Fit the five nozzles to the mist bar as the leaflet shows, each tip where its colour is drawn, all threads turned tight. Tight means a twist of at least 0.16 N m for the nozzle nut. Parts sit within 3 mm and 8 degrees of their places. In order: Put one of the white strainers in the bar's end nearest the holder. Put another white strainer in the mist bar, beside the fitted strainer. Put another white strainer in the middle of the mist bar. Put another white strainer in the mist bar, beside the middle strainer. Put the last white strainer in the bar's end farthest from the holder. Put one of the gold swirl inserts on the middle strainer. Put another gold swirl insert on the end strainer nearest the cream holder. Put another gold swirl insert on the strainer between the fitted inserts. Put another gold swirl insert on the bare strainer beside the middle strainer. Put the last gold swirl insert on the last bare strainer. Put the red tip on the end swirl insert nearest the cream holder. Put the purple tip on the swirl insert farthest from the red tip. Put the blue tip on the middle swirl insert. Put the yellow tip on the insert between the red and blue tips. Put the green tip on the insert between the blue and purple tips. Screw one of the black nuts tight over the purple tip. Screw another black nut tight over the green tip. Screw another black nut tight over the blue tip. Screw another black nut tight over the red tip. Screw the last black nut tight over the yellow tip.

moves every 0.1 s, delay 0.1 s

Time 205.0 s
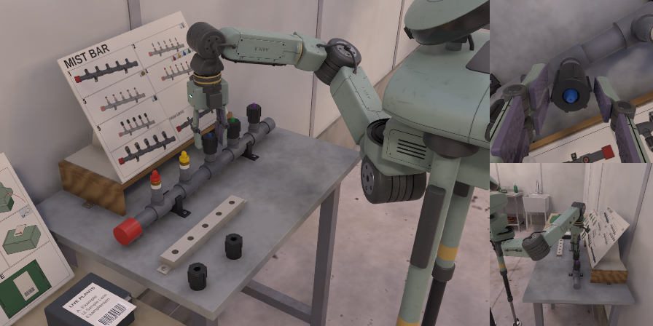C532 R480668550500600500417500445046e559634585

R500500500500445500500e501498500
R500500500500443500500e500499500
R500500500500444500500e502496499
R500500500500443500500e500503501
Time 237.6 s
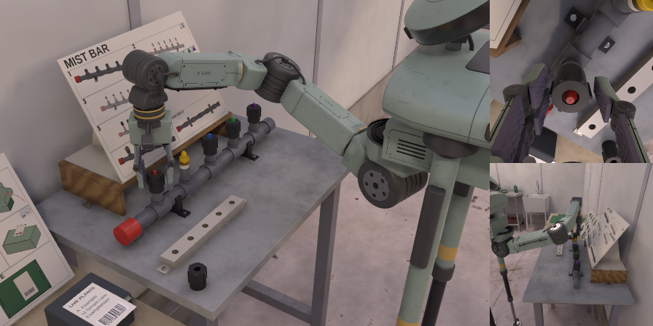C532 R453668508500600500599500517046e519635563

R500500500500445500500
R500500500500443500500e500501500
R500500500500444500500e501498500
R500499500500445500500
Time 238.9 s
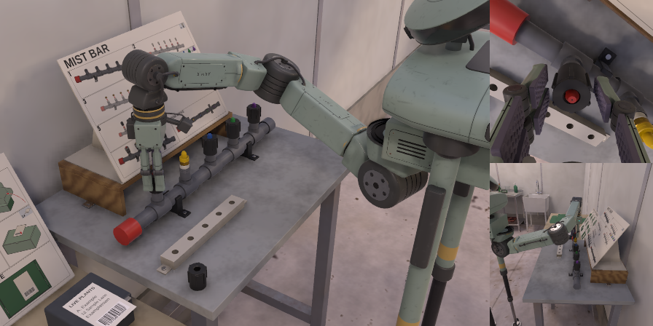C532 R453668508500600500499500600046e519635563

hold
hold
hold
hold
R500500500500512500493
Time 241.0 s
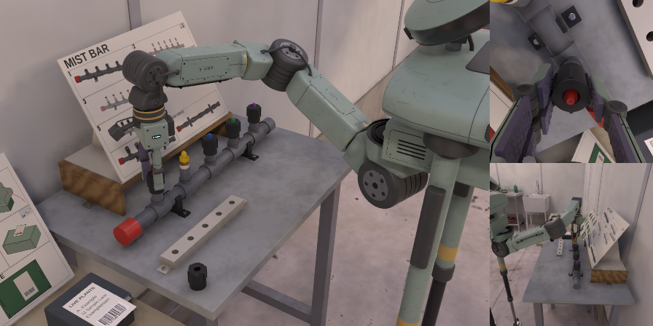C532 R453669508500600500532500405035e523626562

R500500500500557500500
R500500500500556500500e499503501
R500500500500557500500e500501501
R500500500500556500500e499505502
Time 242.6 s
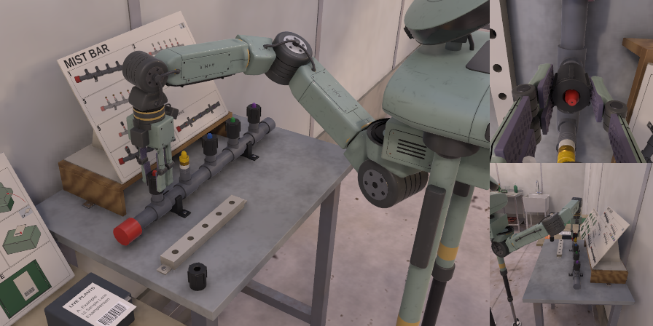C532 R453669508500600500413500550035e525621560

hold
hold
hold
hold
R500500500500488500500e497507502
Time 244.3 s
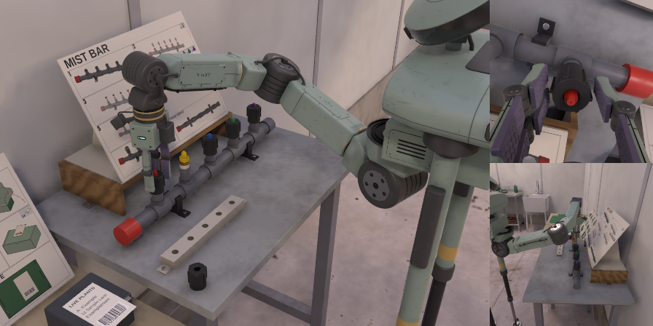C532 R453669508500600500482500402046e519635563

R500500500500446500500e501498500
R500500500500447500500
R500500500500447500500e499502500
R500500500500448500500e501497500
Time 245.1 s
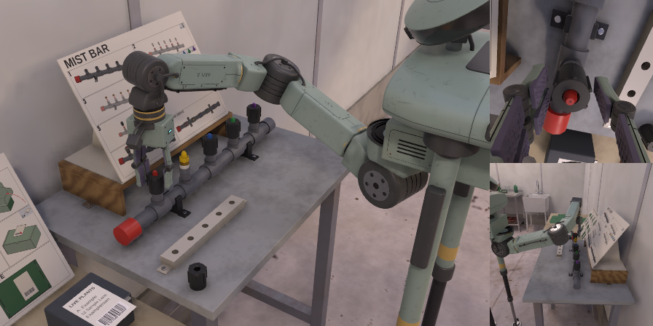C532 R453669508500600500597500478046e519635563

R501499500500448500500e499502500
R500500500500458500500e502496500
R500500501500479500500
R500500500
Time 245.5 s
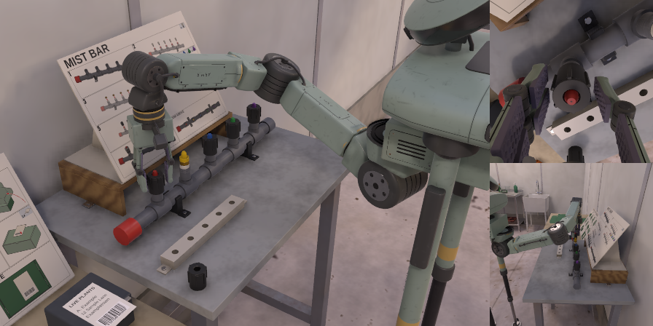C532 R453669508500600500589500546046e520634563

hold
R500500500500500500500
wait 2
R500500500500500500484
hold
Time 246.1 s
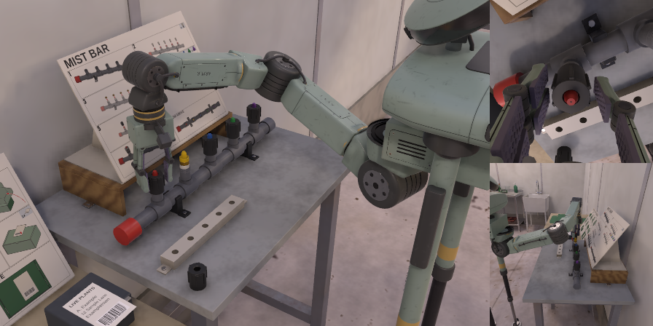C532 R453669508500600500586500551046e520634563

hold
hold
hold
hold
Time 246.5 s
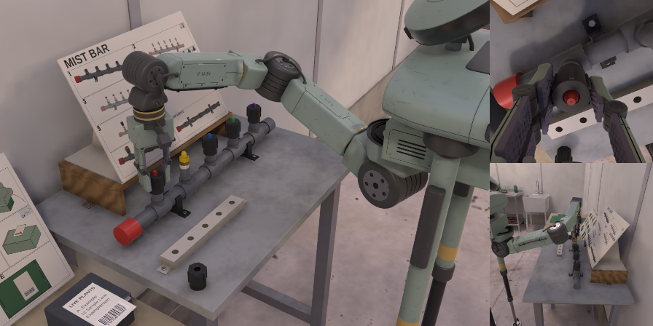C532 R453669508500600500586500551035e520634563

R500500500500512500493
R500500500500533500504
R500500500500549500500
R500500500500553500500
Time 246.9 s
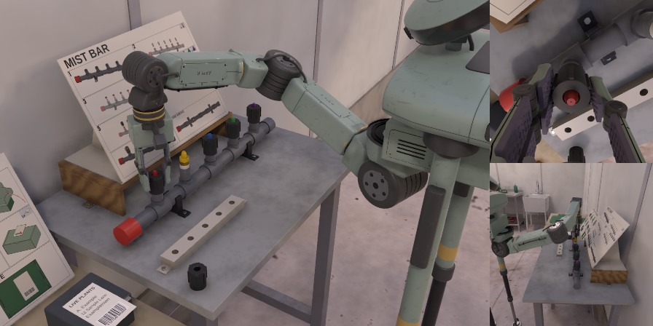C532 R453669508500600500595500531035e521632563

R500500500500553500500
R500500500500555500500
R500500500500556500500e503495499
R500500500500556500500
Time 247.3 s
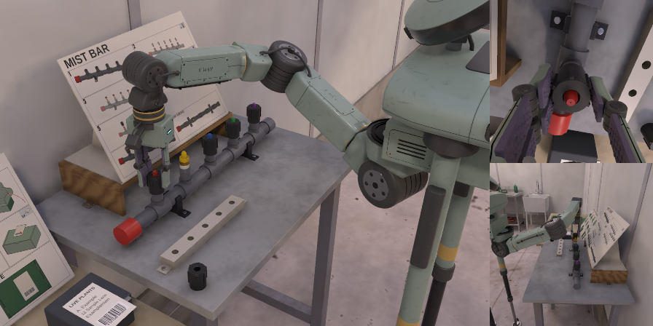C532 R453669508500600500590500457035e523626562

R500500500500555500500e499502501
R500500500500554500500e500501501
R500500500500555500500e500501501
R500500500500555500500e500501500
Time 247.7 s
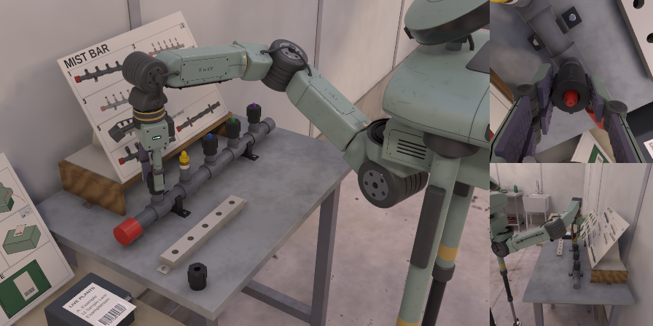C532 R453669508500600500533500406035e523626562

R500500500500554500500
R500500500500554500500e500502501
R500501500500554500500
R500501500500555500500e499503501
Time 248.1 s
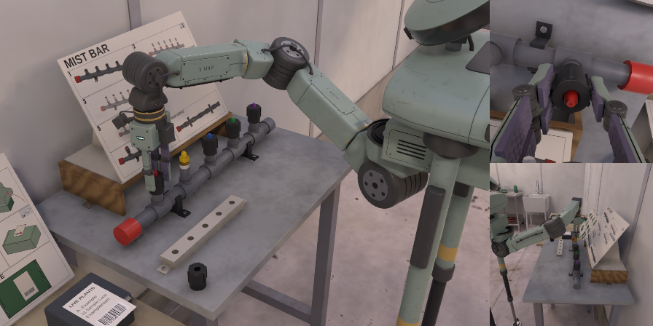C532 R453669508500600500456500410035e524626562

R500501500500549500500e499503501
R500500500500539500500
R500500500500525500500
R500500500500511500500
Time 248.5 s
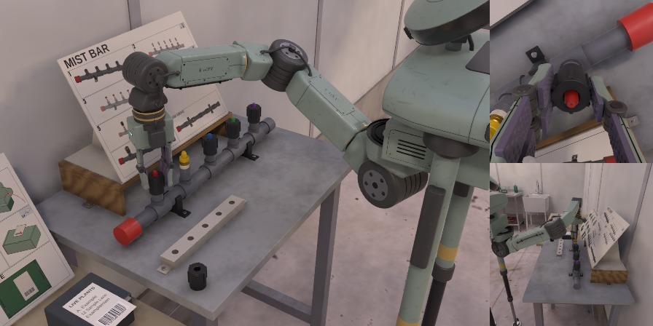C532 R453669508500600500409500458035e523626562

hold
hold
R500500500500510500500e499503501
R500500500500519500500e496509502
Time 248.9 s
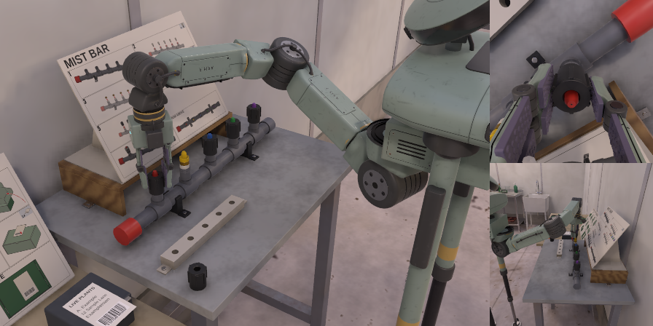C532 R453669508500600500406500466035e524625561

R500500500500525500500
R500500500500525500500
R500500500500517500490
R500500501500507500490
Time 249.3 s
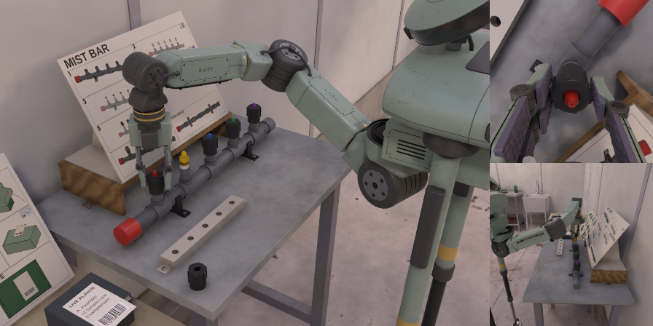C532 R453669508500600500400500495037e523626562

R500500501500502500490
hold
hold
hold
R500500502500500500519
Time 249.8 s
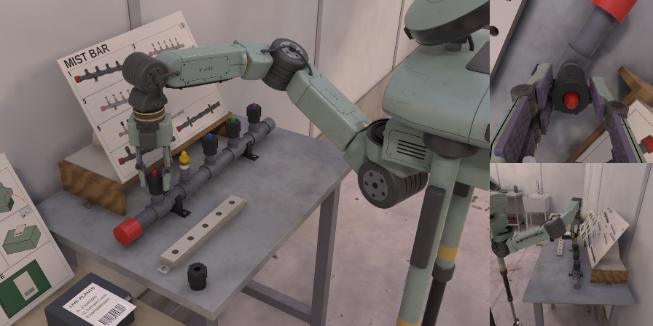C532 R453669507500600500400500501037e524626561

hold
hold
hold
hold
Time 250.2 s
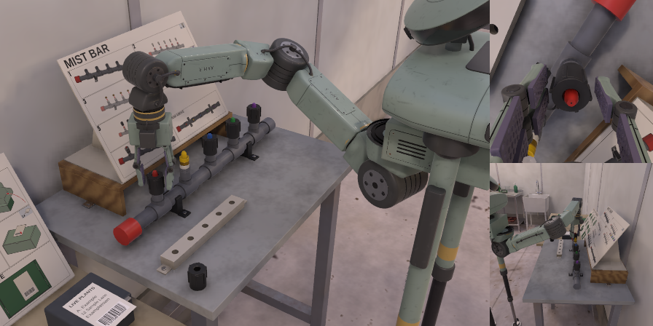C532 R453669508500600500400500501052e524626562

hold
R501493499
R501479498
R504475492500488500500e497494493
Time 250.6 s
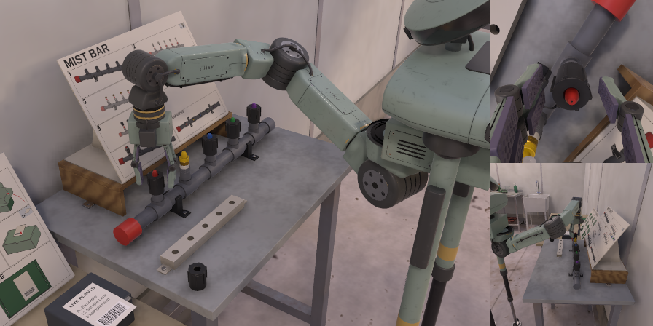C532 R453667508500600500400500501056e524625561

R509484481501467500500e492503494
R513498472501452500500
R515507468500447500500
R516511468500446500500
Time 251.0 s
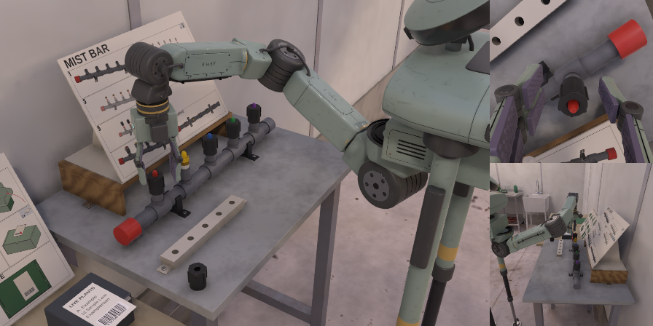C532 R457662499499600501411500454056e521625559

R516513469500446500500
R515512468500447499500
R516513468500446499500e481520490
R515512468500447500500e487510490
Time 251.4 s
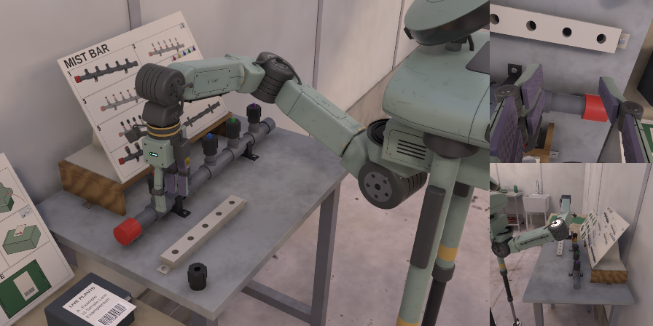C532 R464667486500600501469500405056e515632557

R516513468500446500500e489504488
R516512468500446500500
R516512468500446499500e488505486
R515513468500446499500e489502484
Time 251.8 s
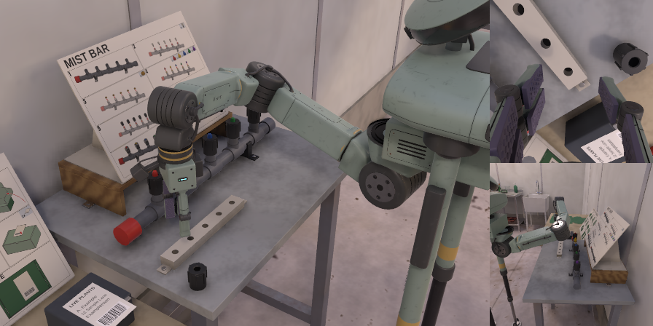C532 R471672473499600500545501410056e510636552

R516512468500446500500
R515512469499448500500e486510483
R514511472499452500500e491501485
R510508479500465500500e494498487
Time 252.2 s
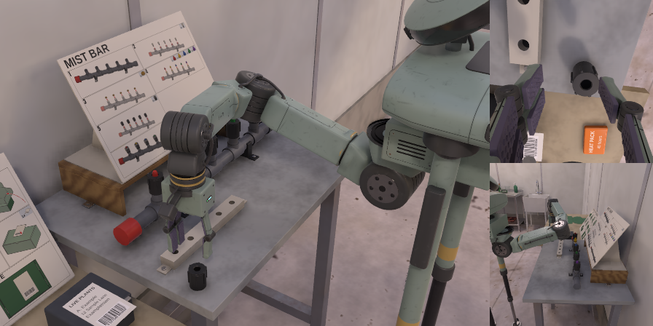C532 R477678460500600500594500465056e504638544

R505504489500482500500e497499493
hold
hold
hold
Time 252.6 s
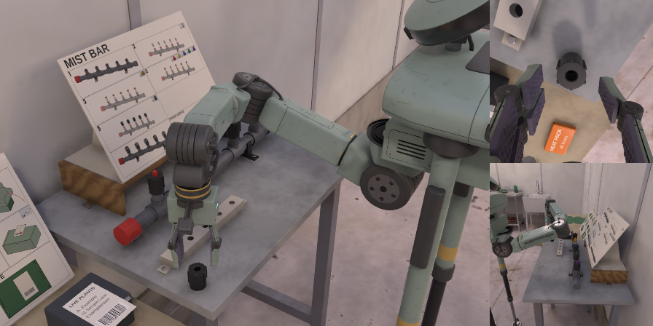C532 R479679456500600500599500489056e503637541

R500507501
R500515501
R500519501
R500519501
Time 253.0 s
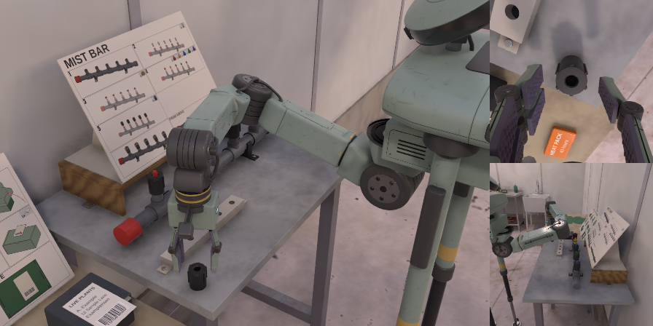C532 R479683456500600500599500488056e503639541

R500515501
R500512501
R500507500
hold
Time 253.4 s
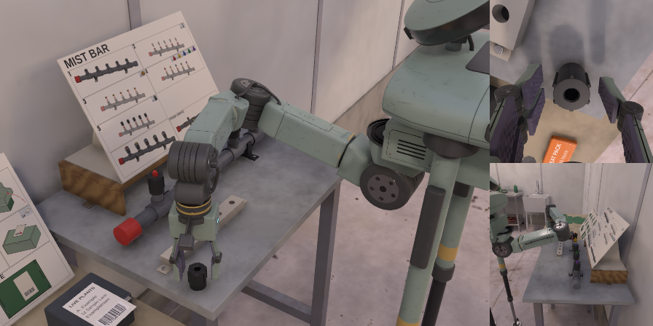C532 R479689457500600500599500488056e502642543

hold
hold
R500500500500501499471
hold
R500500500500500500500
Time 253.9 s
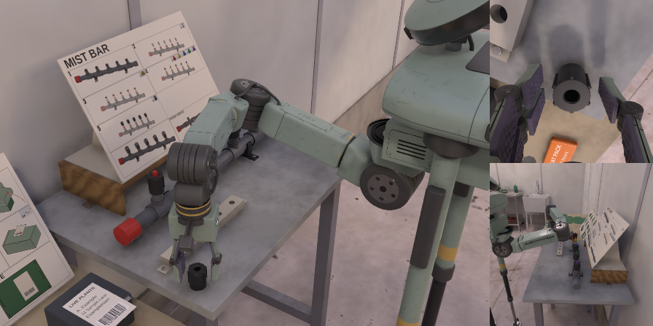C532 R479689456500600500599500488054e502642543

hold
hold
hold
hold
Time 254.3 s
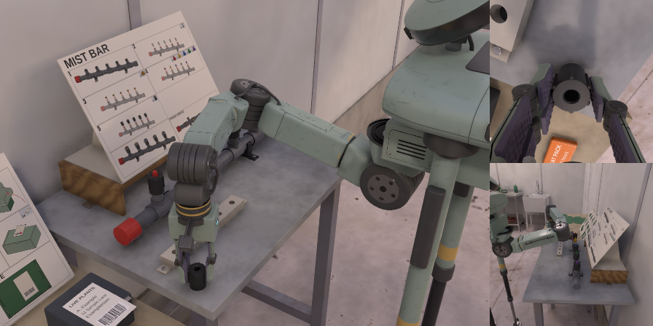C532 R479689456500600500599500488035e502642543

hold
R499494506500497500500
R497483516500490500500
R496474528500482500500
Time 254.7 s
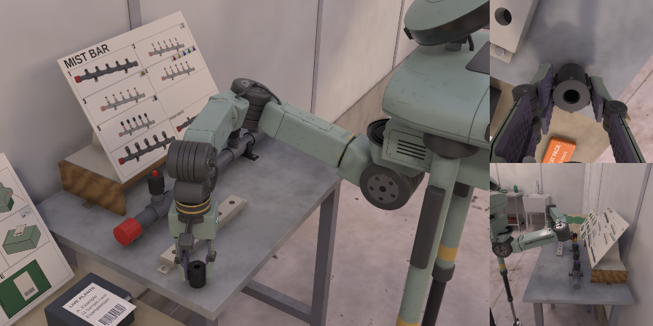C532 R478688458500600500600500491035e503642543

R494471540500475500500e521487527
R492471547500471500500e526484530
R492470551500468500500e529482529
R493470549501468499500e525490525
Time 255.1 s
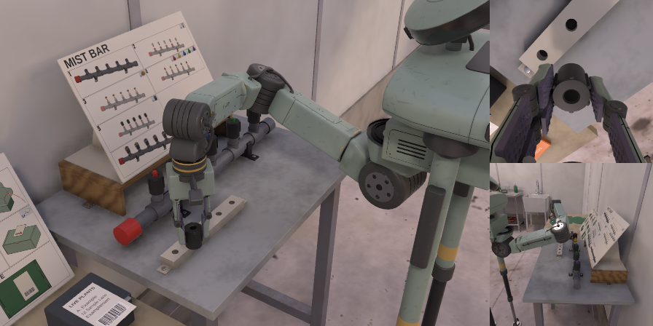C532 R476676475500600499596501527035e510638554

R492469550501467500500e526489523
R492470550501467500500e525489520
R492471549501469500500e525486516
R492470550501468500500e524487514
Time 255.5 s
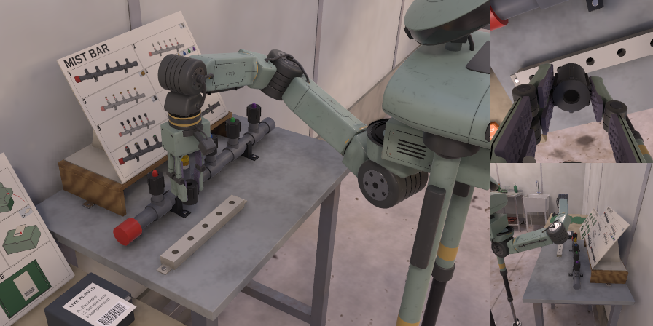C532 R472663496500600500574500568035e521633564

R492470550500468500500e523486511
R492473549500468500500e519489509
R492476551501468500500e519489508
R493489545501471500500e517494508
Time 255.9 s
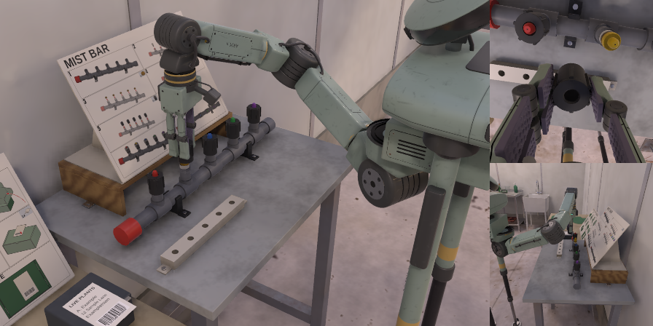C532 R469651517500600499536501593035e531628569

R495506534501475500500
R497515519501483501500
hold
R500502501500498500500
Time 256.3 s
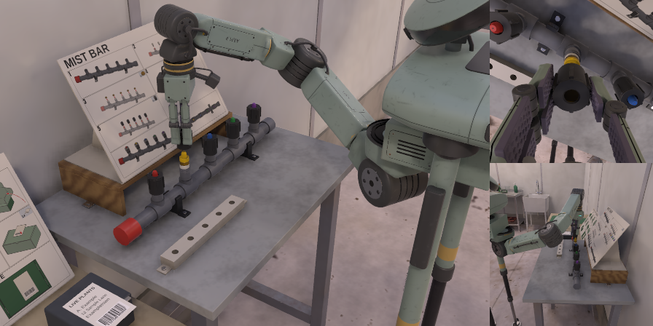C532 R467653529500600500506500600035e536629573

hold
hold
R499509500
R499518499501500500500e505500503
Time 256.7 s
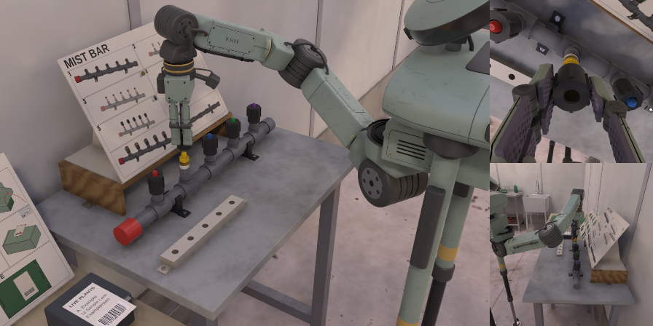C532 R467653529500600500505500600035e536630573

R499523499e509496504
R500521500e507499504
R500519500e504505505
R499517500
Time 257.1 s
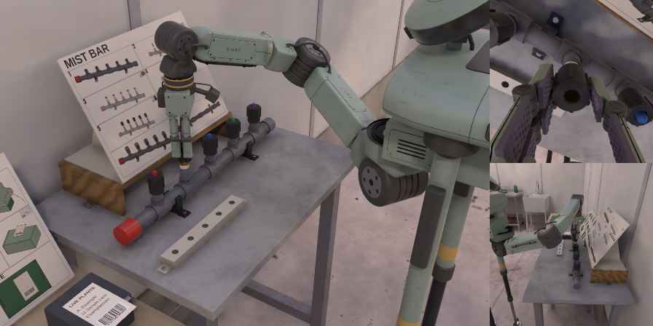C532 R467662529500600501505499600035e538630575

R499513499
R500510499
R500506500
R500503499499504500500
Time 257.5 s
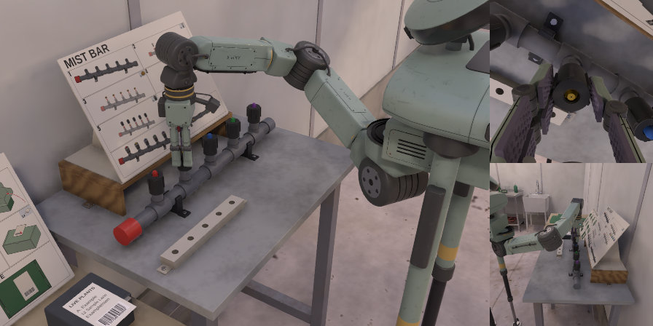C532 R467667529500600500505500600035e538632576

R500503499500523500500
R500503499500543500500
R500503499499555500500e506490498
R500503499499556500500
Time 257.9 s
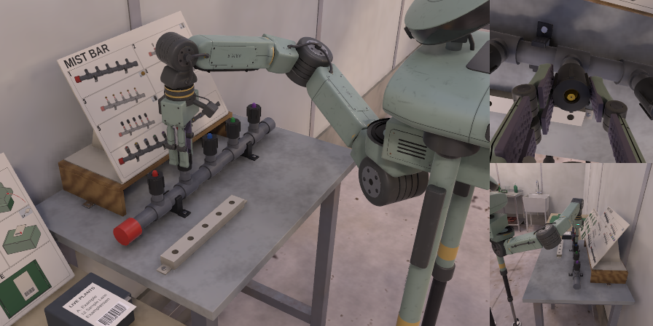C532 R467667529500600501543499590035e539630576

R500503499500558500500
R500503499500558500500e507488497
R500503499500558500500e501500501
R501503499499558500500e501501501
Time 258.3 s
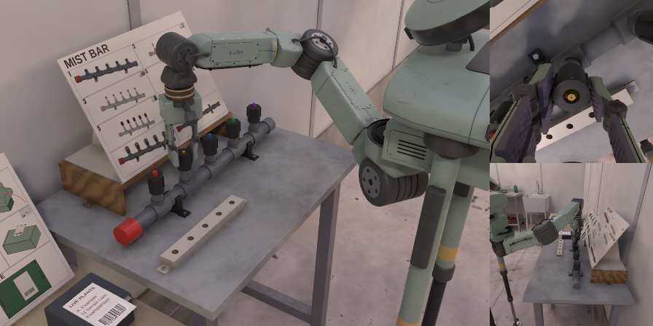C532 R467667529500600501596500530035e542625574

R501503499499557500500e500503502
R501503499500557500500e500502501
R500503499500558500500e499504502
R500502499500558500500e500500500
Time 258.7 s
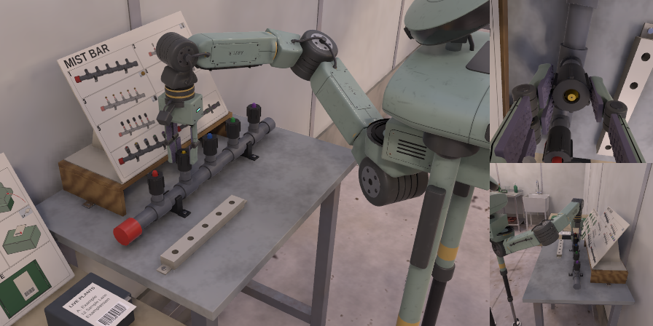C532 R467667529500600500587500451035e542625575

R500502499500557500500e500501501
R500502498500557500500e501499500
R500502498500557500500e500501500
R500502498500557500500e501499500
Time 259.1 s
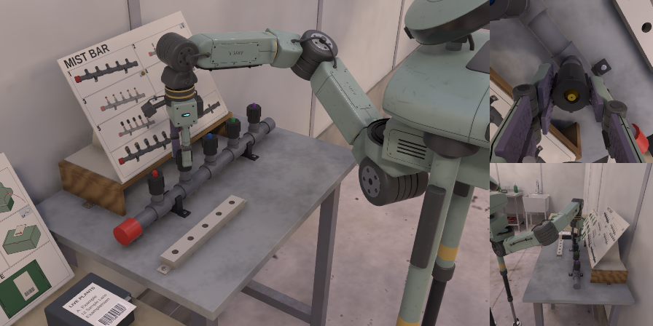C532 R467667529500600500524500403035e542625575

R500502499500557500500e500501501
R500502499500557500500e499503501
R500502498500558500500e499502500
R500502498500558500500e499502500
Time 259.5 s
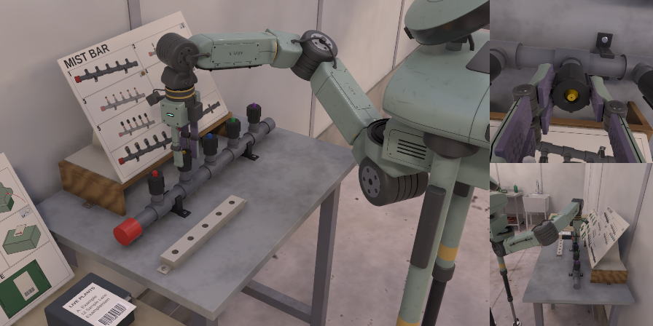C532 R467667529500600500438500422035e542625575

R500502498500557500500e500499500
R500502499500557500500e500500500
R500502499500557500500e500499500
R500502499500557500500e499501500
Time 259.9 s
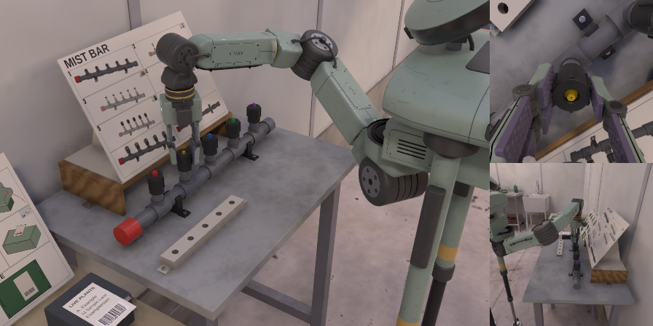C532 R467667529500600500402500482035e542625575

R500502499500556500500e500499499
R500502499500553500500
R500502499500535500500
R500502499500515500500
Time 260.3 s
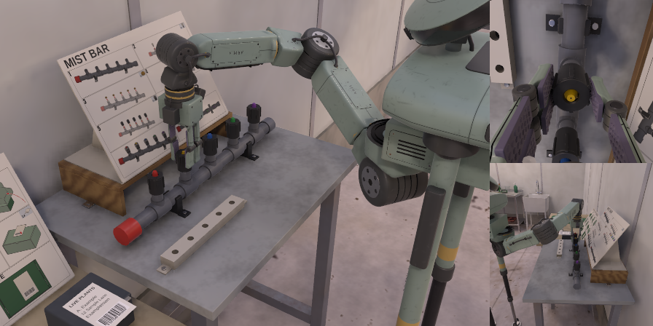C532 R467667529500600500416500555035e543624574

hold
hold
R500502499500500500511
hold
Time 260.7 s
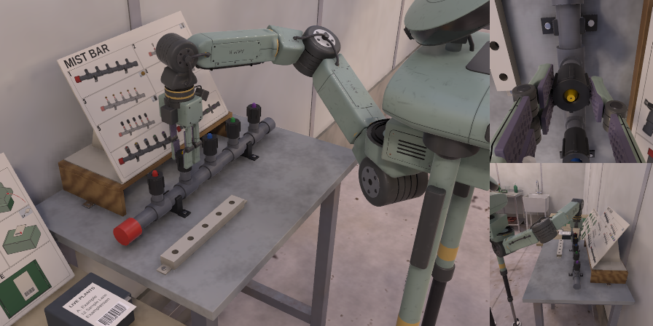C532 R467667529500600500420500559035e543622573

hold
hold
R500499500500496500500
R500499500500478500500
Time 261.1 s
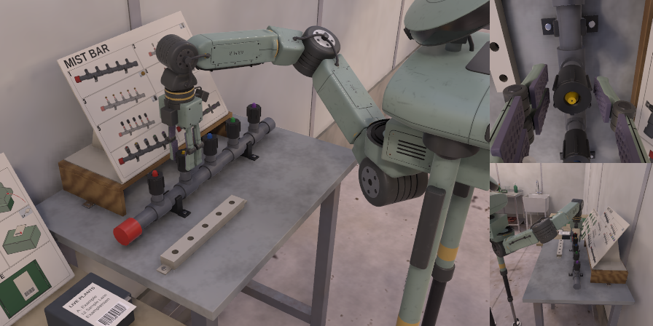C532 R467668528500600500419500559046e543622573

R500500500500457500500e492517506
R500501500500446500500
R500500500500443500500
R500500500500444500500
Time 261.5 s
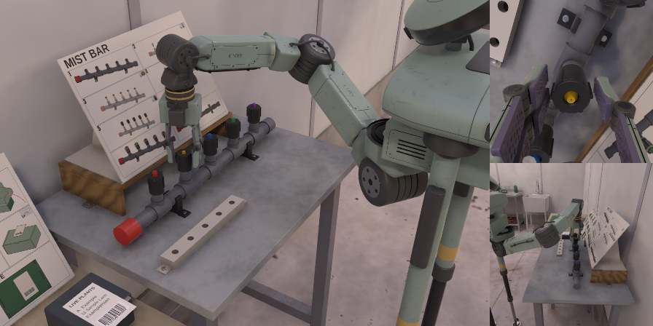C532 R467668528500600500400500502046e541628575

R500500500500445500500
R500501500500444500500e496508501
R500500500500444500500
R500500500500443500500e501497499
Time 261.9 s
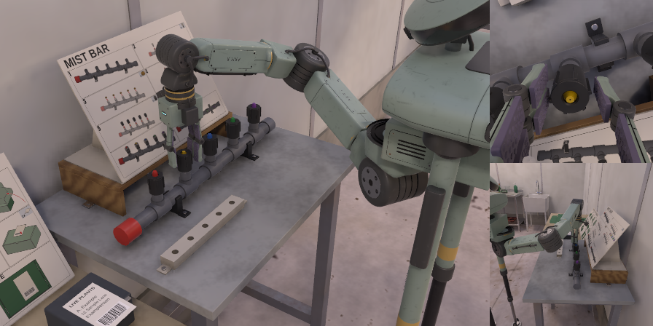C532 R467668528500600500429500430046e538634577

R500500500500444500500
R500500500501445500500e501498500
R500500500500445500500e500499500
R500500500500445500500e499501500
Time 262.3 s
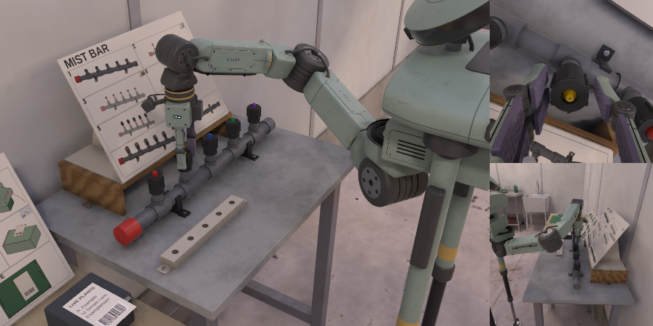C532 R467668528500600500502500400046e538634577

R500500500500445500500e500500500
R500500500500443500500e500500500
R500500500500443500500e502497500
R500500500500444500500
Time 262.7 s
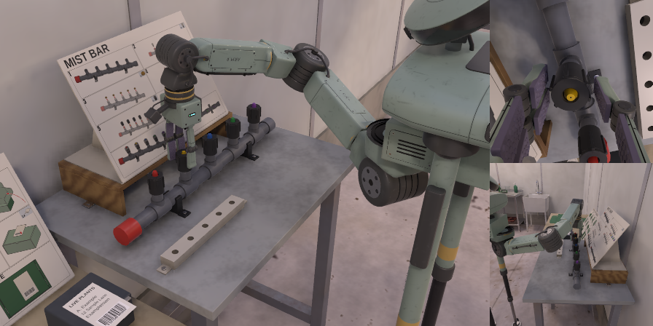C532 R467668528500600500573500432046e538634577

R500500500500445500500e501498500
R500500500500444500500
R500500500500443500500e501499500
R500501500500444500500e501499500
